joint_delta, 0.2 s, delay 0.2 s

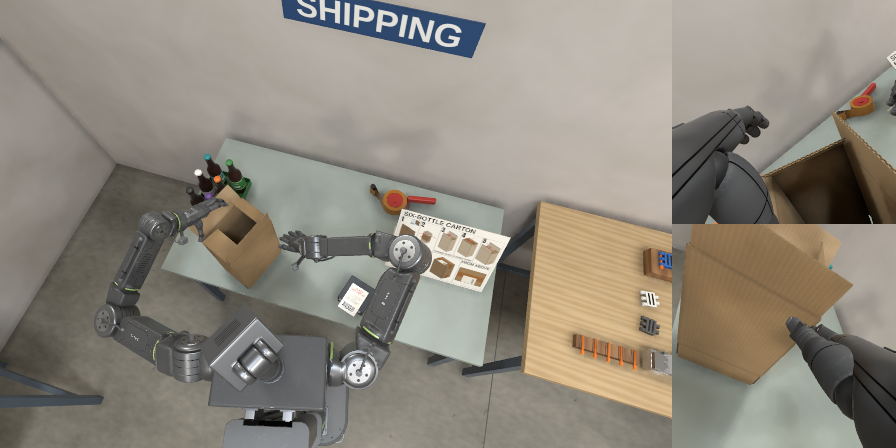R joints 113 29 -124 119 -107 37 -120, 435 -7 1100, -17 1 -99, 74 66 -12, 23, tips 47 87 63, 23 120 81, 4 126 89, -15 122 82, -33 103 71. L joints 34 64 -18 109 93 -65 2, 504 262 1194, 1 -36 -93, -84 50 -21, 81, tips 13 31 89, 17 -110 90, 3 -110 91, -11 -111 88, -26 -104 71. Torso joints 864. Base. Camera -2 -153 2370, 40 1 -91, 4 -100 0

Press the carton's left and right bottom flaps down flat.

R485473545564298528594501i500500500m500503496r501499500 L725413262448309401528500t500500499i500500499m500499500r500500500l500498499 B500500500
